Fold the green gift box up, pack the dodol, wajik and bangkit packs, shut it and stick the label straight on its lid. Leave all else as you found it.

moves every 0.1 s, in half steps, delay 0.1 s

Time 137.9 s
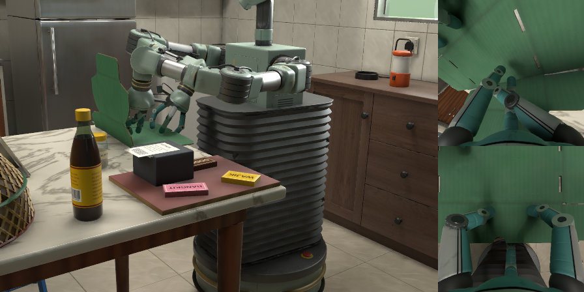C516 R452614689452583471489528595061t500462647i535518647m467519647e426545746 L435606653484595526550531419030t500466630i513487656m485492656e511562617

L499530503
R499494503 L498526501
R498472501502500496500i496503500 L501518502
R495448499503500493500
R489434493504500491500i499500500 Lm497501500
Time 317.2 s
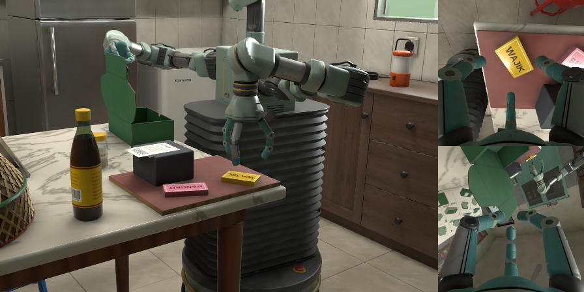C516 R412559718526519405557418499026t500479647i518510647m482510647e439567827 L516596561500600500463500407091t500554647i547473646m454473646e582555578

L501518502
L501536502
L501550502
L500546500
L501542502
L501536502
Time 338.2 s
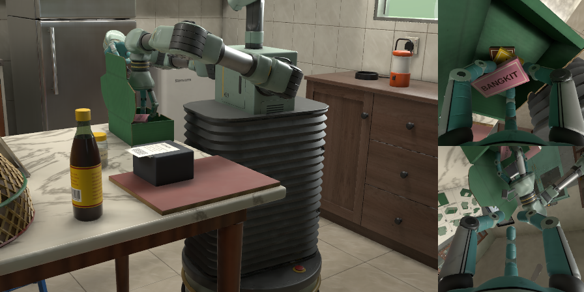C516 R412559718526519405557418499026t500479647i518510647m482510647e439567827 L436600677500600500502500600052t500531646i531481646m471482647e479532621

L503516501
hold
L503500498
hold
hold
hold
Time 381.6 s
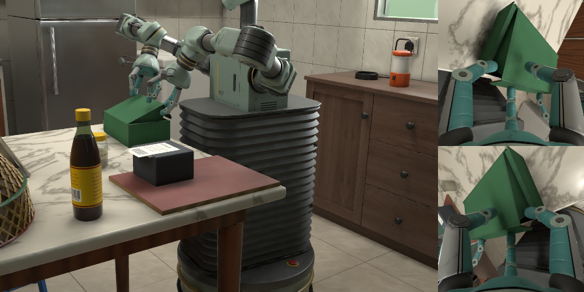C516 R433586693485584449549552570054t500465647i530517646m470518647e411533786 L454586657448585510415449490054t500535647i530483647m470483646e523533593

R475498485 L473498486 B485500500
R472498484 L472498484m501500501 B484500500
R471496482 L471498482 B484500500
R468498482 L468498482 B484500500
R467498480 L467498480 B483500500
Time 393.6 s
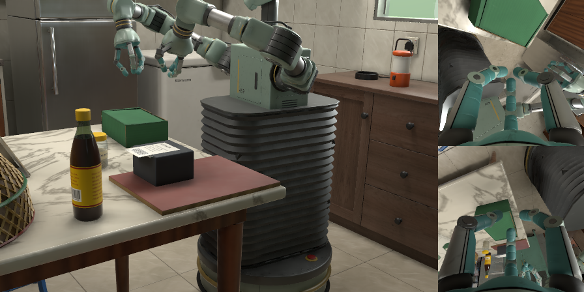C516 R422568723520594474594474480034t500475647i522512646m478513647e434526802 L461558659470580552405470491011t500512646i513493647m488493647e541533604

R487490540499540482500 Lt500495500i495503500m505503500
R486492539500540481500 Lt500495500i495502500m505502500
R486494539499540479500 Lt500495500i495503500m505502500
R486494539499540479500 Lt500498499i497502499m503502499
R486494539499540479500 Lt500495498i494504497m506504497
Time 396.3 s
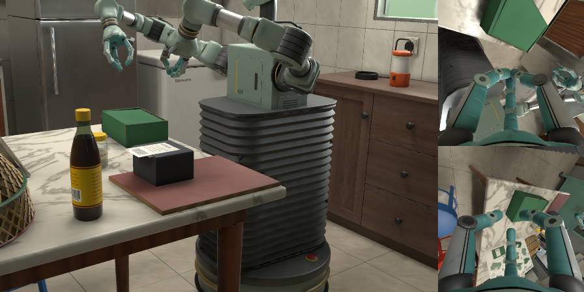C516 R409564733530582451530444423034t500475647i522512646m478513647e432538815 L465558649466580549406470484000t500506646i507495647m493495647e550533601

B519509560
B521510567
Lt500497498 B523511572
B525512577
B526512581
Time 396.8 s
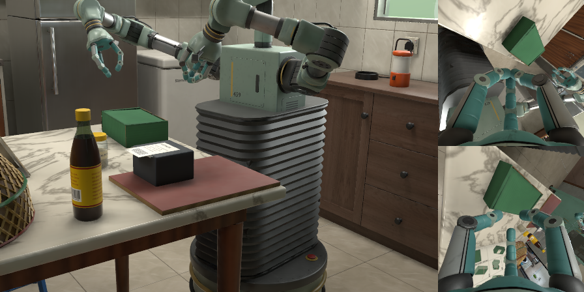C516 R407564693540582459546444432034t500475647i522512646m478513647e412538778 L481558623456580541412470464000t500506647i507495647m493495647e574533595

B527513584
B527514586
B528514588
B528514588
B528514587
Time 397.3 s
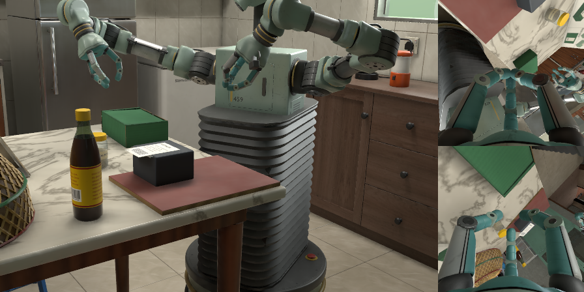C516 R419565640550582473564444448034t500475647i522512646m478513647e398538722 L510558595446580526427470439000t500507646i507496647m493496647e608533595

B527513586
B526513584
B525512581
B525512577
B523511572
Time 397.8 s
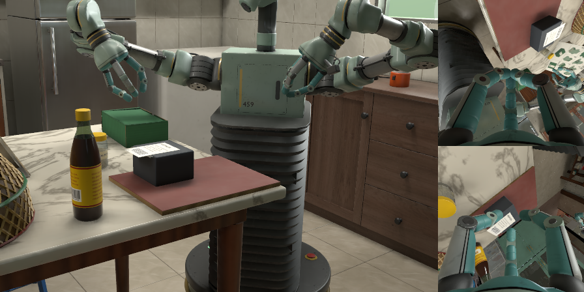C516 R447565592556582489577444470034t500475647i522512646m478513647e402538665 L547558576441580509448470420000t500507646i507496647m493496647e640533606

B521510566
B519509560
B517508553
B515506545
B512505537
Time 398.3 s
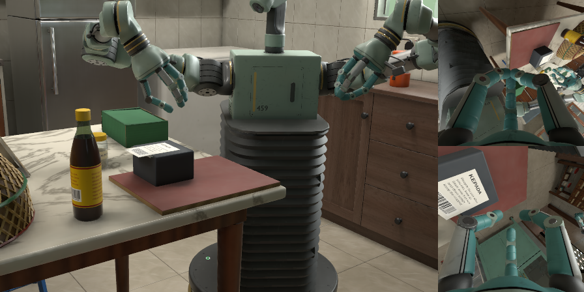C516 R477564562557582502582444488034t500475647i522512646m478513647e417538623 L578558570440580495468470410000t500507646i507496647m493496647e662533620

B510504529
B507503521
Lm505502497 B504501512
hold
hold
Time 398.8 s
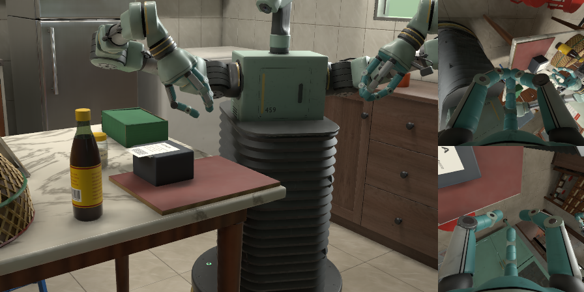C516 R492564552556582508583444496034t500475647i522512646m478513647e426538606 L592558569441580489477470408000t500507646i507496647m493496647e670533627

Li496502498
hold
hold
hold
hold
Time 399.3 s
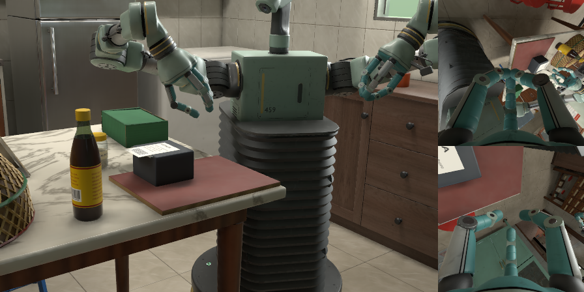C516 R491564552556582508583444496034t500475647i522512646m478513647e426538606 L591558569441580489477470408000t500507646i507496647m493495647e670533627

hold
R492496502506508499500
R482496501514516496500
R473496502522524494500
R469498502526528494500
R466498502528532492500
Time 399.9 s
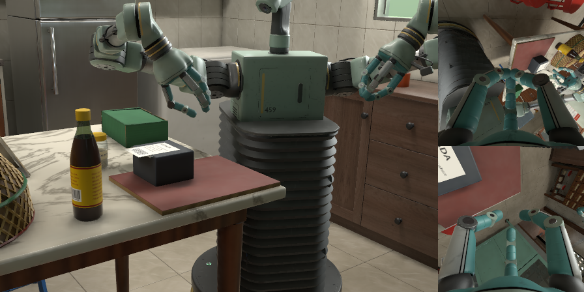C516 R489564552559580509581443486034t500475647i522512646m478513647e425539607 L591558569441580489477470408000t500507646i507496647m493495647e670533627

R466498502528532492500
R466496502528532492500
R466496502528532492500
R466496502528532492500
R466498502528530492500
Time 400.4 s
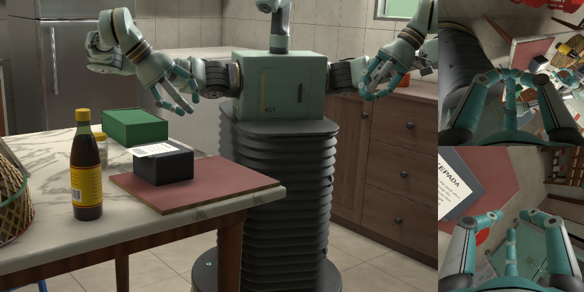C516 R481564552566574511570445454034t500475647i522512646m478513647e422542610 L591558569441580489477470408000t500507646i507496647m493495647e670533627

R466500502528530492500
R466500502528530492500
R466500502529530494500
R464500503529530494500
R464502503531528493500
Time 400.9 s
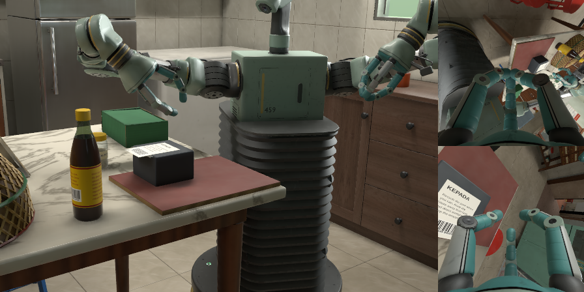C516 R473564552573568510552454428034t500475647i522512646m478513647e419545613 L591558569441580489477470408000t500507646i507496647m493495647e670533627

R464502503531528493500
R464504503531528493500
R462504502531528493500
R462506502533526492500
R462506502533524492500
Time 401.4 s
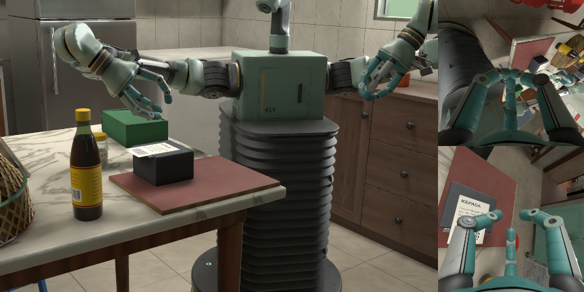C516 R465565552578561509532472409034t500475647i522512646m478513647e417547615 L591558569441580489477470408000t500507646i507496647m493495647e670533627

R462508502533524492500
R460510503533524492500
R459512501534524491500
R459514501535524493500
R459520501535524493500
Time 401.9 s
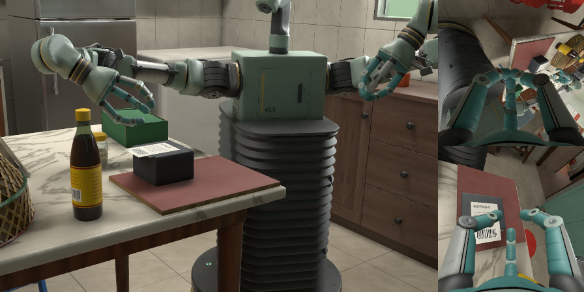C516 R455568552584554508513496401034t500475647i522512646m478513647e416550615 L591558569441580489477470408000t500507646i507496647m493495647e670533627

R459528501534524494500
R464544498526520494500
R470558497519514496500
R481568495
R489566497
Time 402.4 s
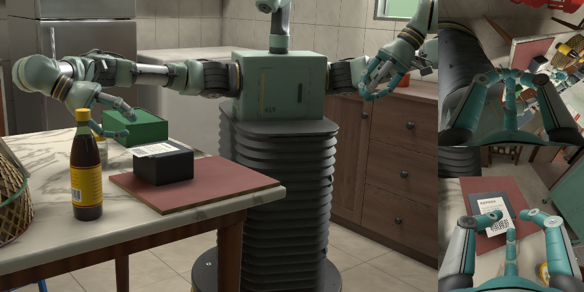C516 R446576551588547506496519402034t500475647i522512646m478513647e416553614 L591558569441580489477470408000t500507646i507496647m493495647e670533627

R497558499500500500500
R501550502e505508492
R502530503e504502491
R502512503e504498495
Re503500493
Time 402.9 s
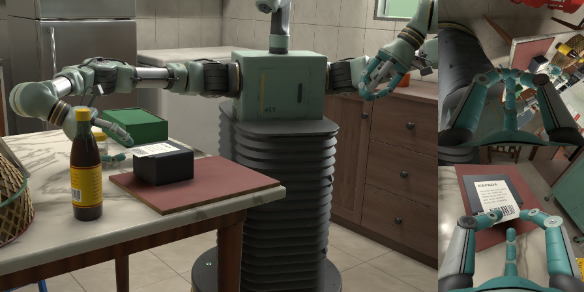C516 R445589550588546506496521402034t500475647i522512646m478513647e417557613 L591558569441580489477470408000t500507646i507496647m493495647e670533627

hold
hold
R514502508
R524508513
R530510519
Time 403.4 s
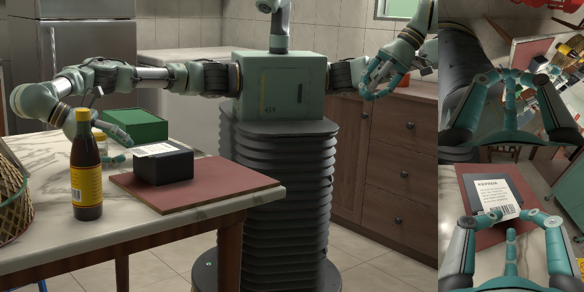C516 R445590550588547506496521402034t500475647i522512646m478513647e416557613 L591558569441580489477470408000t500507646i507496647m493495647e670533627

R528504520
R521500515
hold
hold
Rt500505499i497498500m503498500
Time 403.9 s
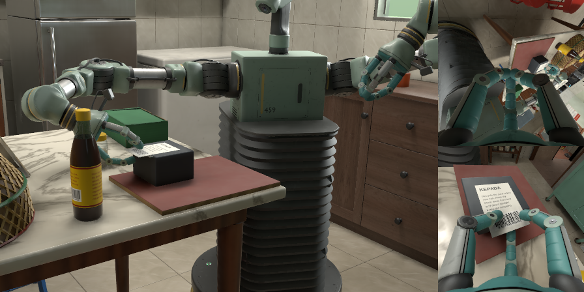C516 R450592553588547506496521402034t500475647i522512646m478513647e413558619 L591558569441580489477470408000t500507646i507496647m493495647e670533627

Rt500506499i496498500m504498500
Rt500506500m504498500
Rt500504500i496498500m504497500
Rt500504500i496498500m504497500
Rt500505500i496498500m504497500
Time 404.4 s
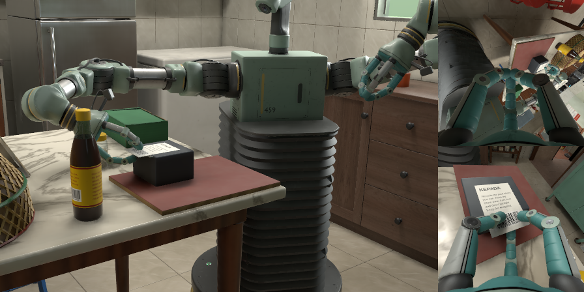C516 R450592553588547506496521402023t500482647i518510646m482510647e413558619 L591558569441580489477470408000t500507646i507496647m493495647e670533627

Rt500505500i496498500m505498500
Rt500505500i496498500m505498500
Rt500505500i496498500m505498500
Rt500506500i496497500m505497500
Rt500507499i496497500m502499499
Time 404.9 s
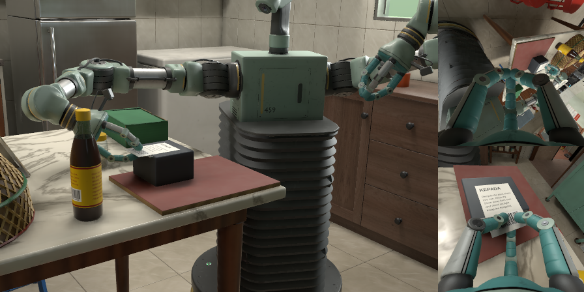C516 R450591553588547506496521402012t500487647i512507647m487508647e413558619 L591558569441580489477470408000t500507646i507496647m493495647e670533627

Rt500508499i496497500m501499499
Ri496498500
Rt500506499i495498500
Rt500504498i499499499m504498498
Rt500508496i494496496m510494495
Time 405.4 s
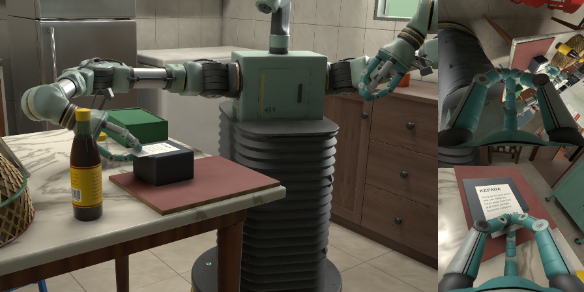C516 R450591553588546506496521402006t500492648i507504647m486508648e414558618 L591558569441580489477470408000t500507646i507496647m493495647e670533627

Rt500513493i488493492m516491491
R501502502t500516490i485491489m520489488 Li496501498
Rt500516491m517489489
Rm516490490
hold
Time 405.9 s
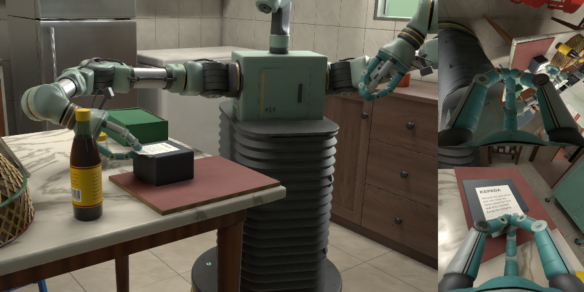C516 R450591553589546506496521402000t500493647i504503645m491506646e414558618 L591558570441580489477470408000t500507646i507495647m493495647e669533627

hold
R498506501i487492491
Li496502498
R497508499
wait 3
R497510499
hold
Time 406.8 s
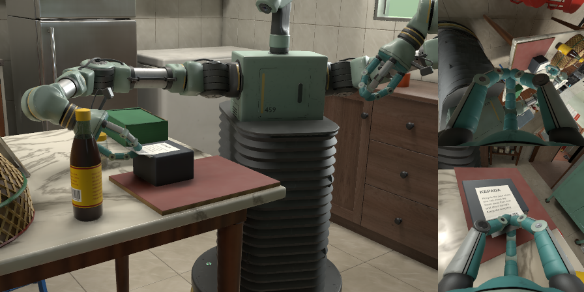C516 R450591553589545506496521402000t500493647i504503645m491506646e414558618 L591558570441580489477470408000t500507646i507495647m493495647e669533627

R498506501
R503494505
R510480508
R514466512
R521454515
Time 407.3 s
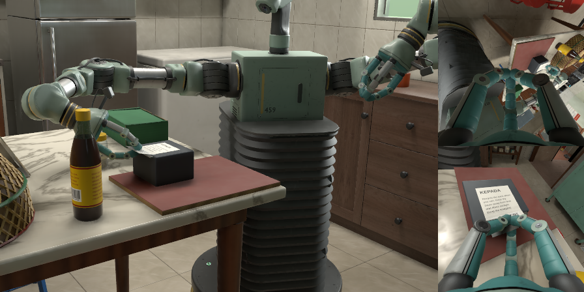C516 R451590554589546506496521402000t500494647i504503645m492506646e413558619 L591558569441580489477470408000t500507646i507495647m493495647e669533627

R522446517t500513493i489493493m511493493
R523440519t500510495i491494495m508494495
R518436515
R514432512i491494494
R511430510t500511494
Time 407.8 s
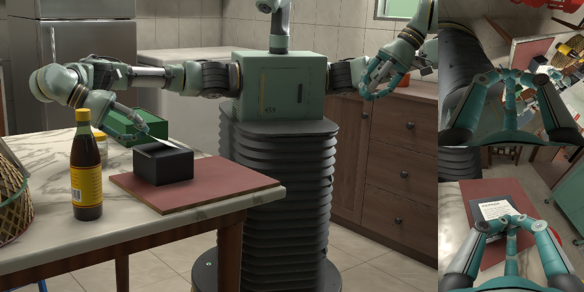C516 R455579557588547506496521402000t500494647i505503646m493506645e411557623 L591558569441580489477470408000t500507646i507495647m493495647e670533627

R510434508 Li495503498
R507454508
hold
Lt500497498
hold
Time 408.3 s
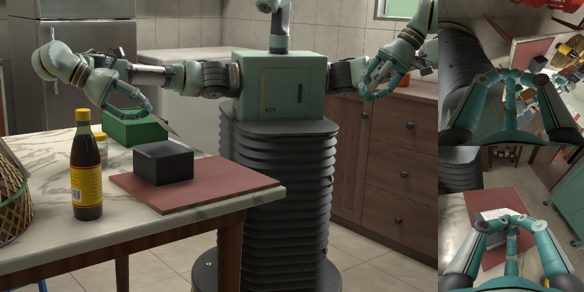C516 R456567558588547506496521402000t500494647i505503645m492506645e412554623 L591558569441580489477470408000t500507646i507495647m493495647e670533627

hold
R510492501490496503500
R517488501478492506500
R527484502466488509500
R528482504460486510500
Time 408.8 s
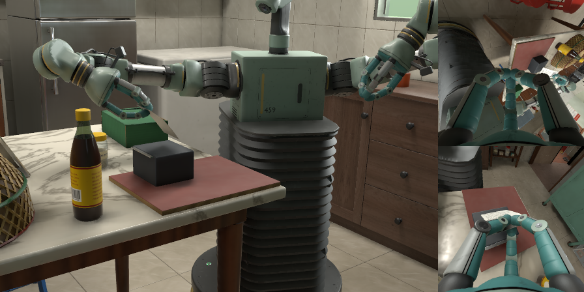C516 R457567558587548505497515401000t500494647i505503645m492506645e412554623 L591558569441580489477470408000t500507646i507496647m493495647e670533627

R531480505458486511500
R530480503458486511500
R532482502458486511500
R532482502458486511500
R533482504456484512500
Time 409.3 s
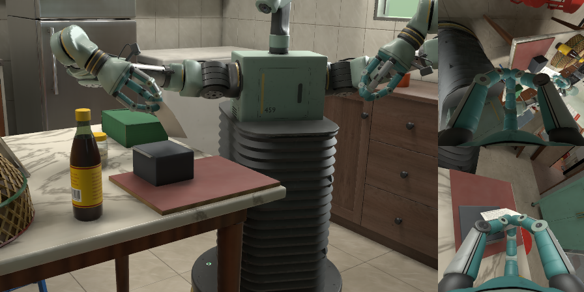C516 R464564558583556498508484402000t500494647i505503645m492506645e411554625 L591558569441580489477470408000t500507646i507496647m493495647e670533627

R533482504458484511500
R531484505458484511500
R531486505459484513500 Lm505503498
R531486505460482515500
R533486504461482516500
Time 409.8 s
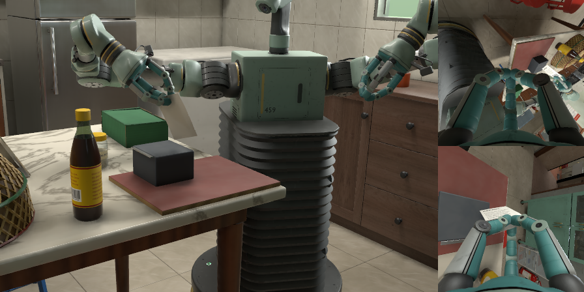C516 R470561558578562488523455414000t500494647i505503645m492506645e410554627 L591558569441580489477470408000t500507646i507496647m493496647e669533627

R532486502461480516500
R533486504461480516500
R532488502462480518500 Li495502497
R533488504462480518500
R533488504463480520500e503482498
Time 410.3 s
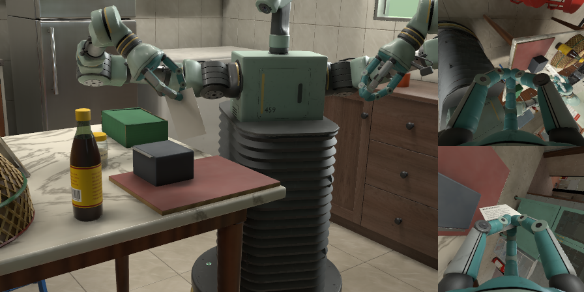C516 R477559557572566480542435436000t500494647i505503645m492506645e411553627 L591558569441580489477470408000t500507646i507496647m493496647e669533627

R533490504463480520500
R532490502464480522500
R532492502465480523500
R533492504465480523500
R533492504465478523500
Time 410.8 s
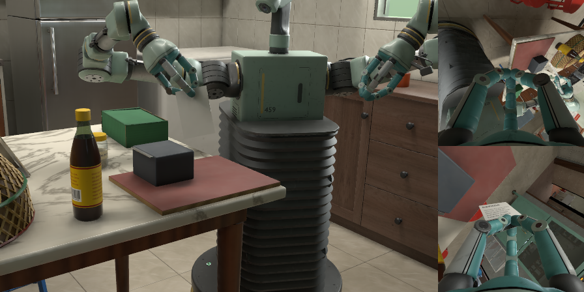C516 R484557557564571471561430464000t500494647i505503645m492506645e411549626 L591558569441580489477470408000t500507646i507496647m493496647e670533627

R533492504466478525500
R532492502466478525500
R533494504469478526500
R533494504469478526500
R533494504469478526500
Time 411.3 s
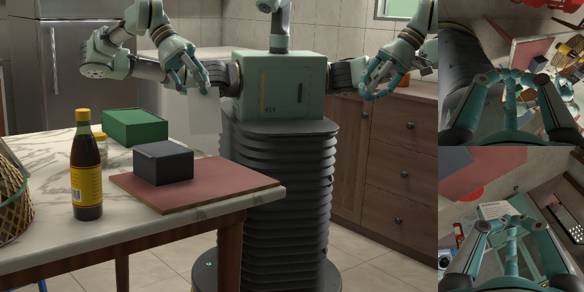C516 R491556557556573462578437494000t500494647i505503645m492506645e413546623 L591558569441580489477470408000t500507646i507496647m493496647e670533627

R532494502470478527500
R533496504471476529500
R533496504473476528500
R533496504474476530500
R532496502474478530500
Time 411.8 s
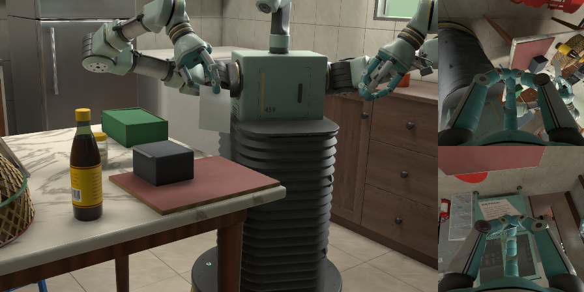C516 R497556557548575454588457521000t500494647i505503645m492506645e416541620 L591558569441580489477470408000t500507646i507496647m493496647e670533627

R533496504475476532500
R533498504475476532500e523464484
R531498505477476532500
R532500502477478532500
R532500502478478534500
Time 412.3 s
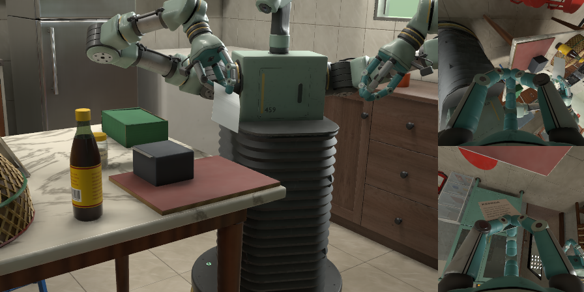C516 R504556557538576447589485544000t500494647i505503645m492506645e421533616 L591558569441580489477470408000t500507646i507496647m493496647e670533627

R532500502478476534500
R531500505479476536500
R531500505479476536500
R533500504480478537500
R532500502482478536500
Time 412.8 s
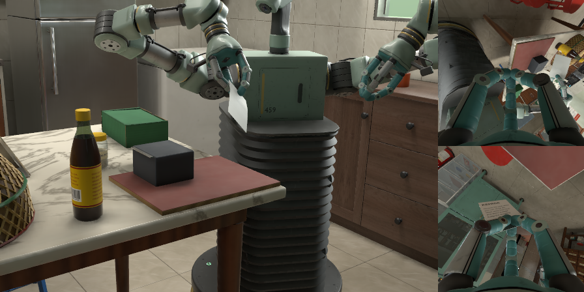C516 R511557557528576441579517559000t500494647i505503645m492506645e428525612 L591558569441580489477470408000t500507646i507496647m493496647e669533627

R532502502484478535500
R532502502484478535500e547454486
R532502502485478537500
R532502502486478539500 Li495503497
R530502503487476540500
